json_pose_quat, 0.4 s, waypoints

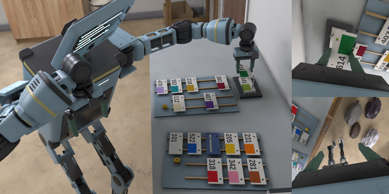R 398 -167 363, 0 0 -100, 0 -100 0, 110. L 403 728 113, 0 0 -100, -69 -72 0, 55. Base. Camera 1186 -592 1088, -61 52 -59, 69 71 -9
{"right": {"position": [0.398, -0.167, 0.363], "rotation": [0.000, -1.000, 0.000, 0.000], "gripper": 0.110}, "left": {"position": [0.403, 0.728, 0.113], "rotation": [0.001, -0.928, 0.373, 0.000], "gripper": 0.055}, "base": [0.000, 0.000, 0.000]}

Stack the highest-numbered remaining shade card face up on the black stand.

{"left": {"position": [0.415, 0.742, 0.107], "gripper": 0.047}}
